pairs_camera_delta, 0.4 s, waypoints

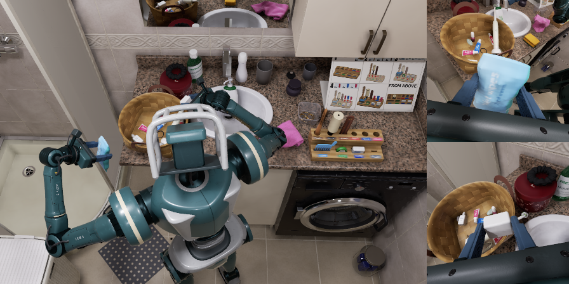R -107 -173 1569, -65 -7 76, 58 -69 44, 46. L -416 32 1410, 61 -9 79, 64 64 -42, 61. Base. Camera 2327, -2 -54 -84

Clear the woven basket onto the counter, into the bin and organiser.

R: position x=+143 y=-3 z=+56 rotation rx=+2.2 ry=+6.3 rz=+13.3 grip=-5 | L: position x=+0 y=+0 z=+0 grip=-2 | base forward=+0 left=+0 turn_left=+0.0
